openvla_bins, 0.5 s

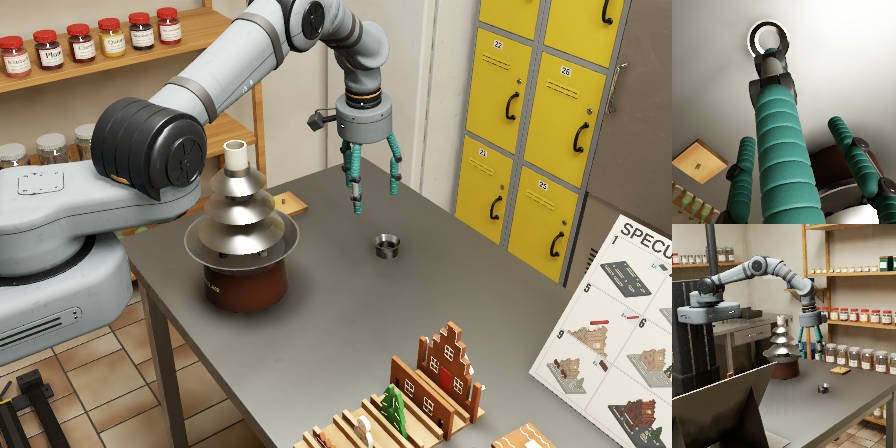R 60 -60 1366, 6 79 61, 62 45 -64, 88. Base. Camera 1748, 1 -83 -56

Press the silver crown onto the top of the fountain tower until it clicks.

160 174 177 131 129 126 181 128 128 128
